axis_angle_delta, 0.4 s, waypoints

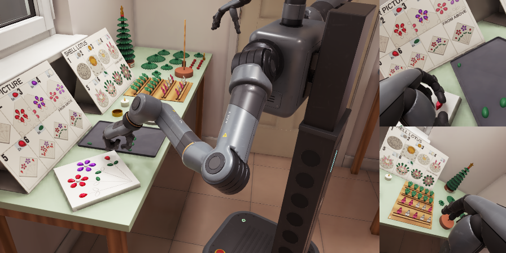R 419 -299 1095, 0 1 -100, 100 0 0, 96, tips 17 -13 122, 29 106 123, 6 107 125, -18 107 121. L 455 358 812, 8 -12 -99, -87 -49 -2, 5, tips 17 -31 108, 25 -61 109, 6 -44 74, -13 -41 66. Camera -252 1021 1455, 46 -73 -50, -83 -55 3

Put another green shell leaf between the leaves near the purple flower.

right position: -0.1 0.1 0.0; thumb: 0.0 0.0 0.0
left position: 4.1 -11.1 -1.8; rotation: -0.04 0.02 1.00 11.3; gripper: 0.6; thumb: 0.0 0.1 0.0; index: 0.0 -0.1 0.0; middle: 0.0 0.0 0.0; ring: 0.0 0.0 0.0
